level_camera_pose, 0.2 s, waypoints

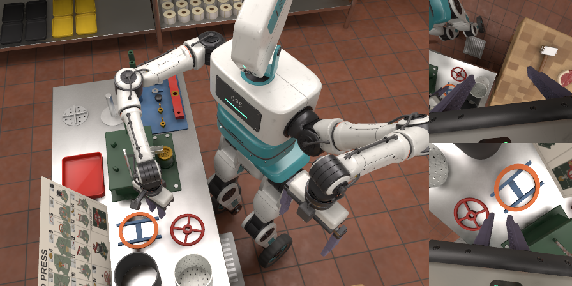R -174 1314 640, 0 100 2, -80 -1 59, 30. L 232 971 427, 0 100 0, 64 0 -77, 128. Base. Camera 1409, 1 82 57, 100 -1 0
R457829410500600502420499559030 L558743357500600500564500423128 B500500500

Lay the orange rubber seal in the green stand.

R454832399500600500414500551030 B499500500
